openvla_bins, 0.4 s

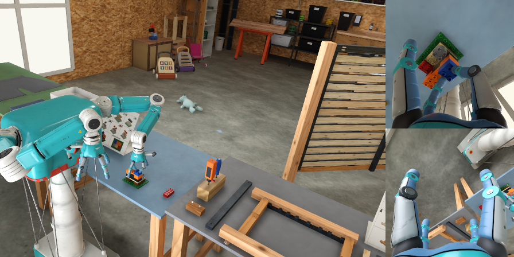R -386 159 1163, -10 89 45, 53 -34 78, 126, tips 0 -73 123, 72 0 123, 0 72 123, -72 0 123. L -316 239 1719, -10 89 45, 82 33 -47, 19, tips 0 14 123, 76 0 122, 0 -18 123, -75 0 122. Base. Camera 1129, 10 -89 -45

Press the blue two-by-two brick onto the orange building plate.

128 128 128 128 128 128 255 128 128 128 128 128 128 128 128 128 128 128 128 130 120 123 128 128 128 38 128 138 132 140 128 121 128 117 133 115 128 121 128 128 128
